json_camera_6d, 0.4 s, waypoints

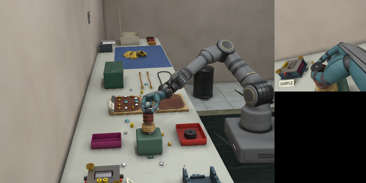R 46 75 1259, -13 71 -69, -98 -2 17, 9, tips 12 27 103, 14 58 106, 5 38 53. Base. Camera 691, -4 -93 -35
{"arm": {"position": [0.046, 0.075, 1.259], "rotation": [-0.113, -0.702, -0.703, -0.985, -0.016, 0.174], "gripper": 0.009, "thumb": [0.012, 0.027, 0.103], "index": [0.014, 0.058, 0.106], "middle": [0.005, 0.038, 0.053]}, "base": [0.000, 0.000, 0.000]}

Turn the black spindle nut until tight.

{"arm": {"position": [0.045, 0.072, 1.260], "rotation": [-0.195, -0.716, -0.671, -0.919, -0.107, 0.381], "gripper": 0.000, "thumb": [0.018, 0.058, 0.088], "index": [0.020, 0.021, 0.085], "middle": [0.005, 0.038, 0.053]}, "base": [0.000, 0.000, 0.000]}
